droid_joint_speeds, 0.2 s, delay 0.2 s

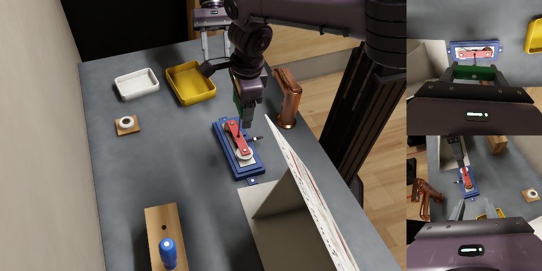R joints 27 50 -48 115 -53 -6 -136, 405 -25 167, 12 74 -66, 99 -16 0, 45. L joints 96 43 -115 117 -69 -5 -22, 396 167 155, 1 0 -100, -6 -100 -1, 76. Torso joints 883. Base. Camera 612 704 774, -14 -61 -78, -97 24 -2

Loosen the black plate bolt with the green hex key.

[0.00, 0.00, 0.01, 0.00, -0.01, 0.00, 0.00, 0.60, -0.08, 0.01, 0.11, -0.01, -0.07, -0.03, 2.07, 0.40, -0.002, 0.000, 0.000, 0.00]
